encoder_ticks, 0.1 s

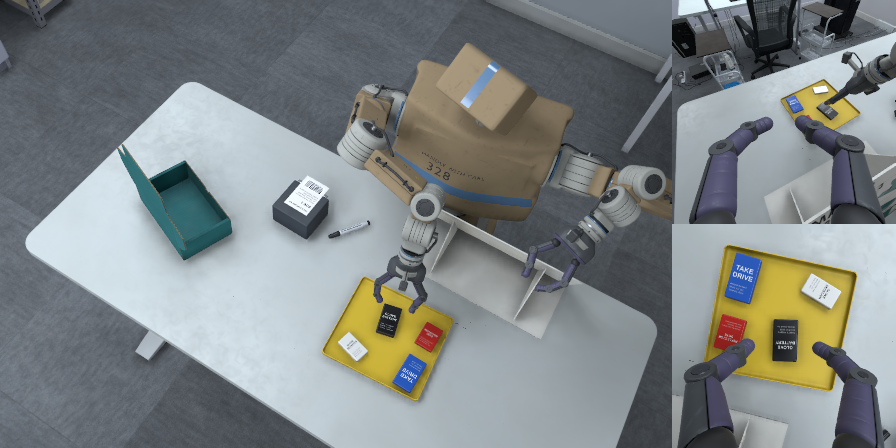R joints 128 -3 -109 84 -70 12 -95, 488 -42 117, 37 2 -93, 7 -100 0, 66, tips 0 -42 146, 0 41 146. L joints 144 63 -82 130 -70 14 -130, 417 228 332, 68 -45 -57, -55 -84 0, 25, tips 0 21 146, 0 -20 146. Torso joints 313. Base. Camera 1211 0 1602, -50 -15 -85, -37 93 5
3503,2010,805,3008,1253,2182,963,66,0,-42,146,0,41,146,3690,2767,1116,3526,1249,2202,566,25,0,21,146,0,-20,146,313,0,0,2048

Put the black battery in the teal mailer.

3495,2012,803,3016,1257,2171,969,67,0,-42,146,0,41,146,3690,2765,1116,3526,1248,2202,567,25,0,22,146,0,-20,146,313,0,0,2048
